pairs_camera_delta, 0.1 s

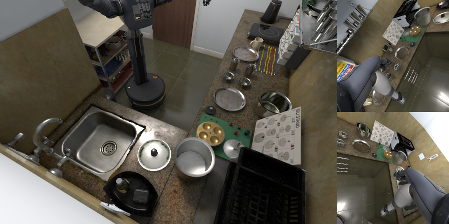R -146 -627 1069, -1 59 81, 52 69 -49, 96, tips 15 -12 123, 21 106 124, 4 106 125, -13 107 122, -28 104 102. L 221 -782 1175, -1 59 81, -52 -69 49, 96, tips 15 12 123, 21 -106 124, 4 -106 125, -13 -107 122, -28 -104 102. Base. Camera 1028, 1 -59 -81

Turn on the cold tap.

R: position x=-2 y=+3 z=-1 rotation rx=+0.1 ry=+0.1 rz=+0.0 | L: position x=-2 y=+2 z=-2 rotation rx=+0.1 ry=+0.1 rz=+0.0 | base forward=+12 left=+0 turn_left=-0.1
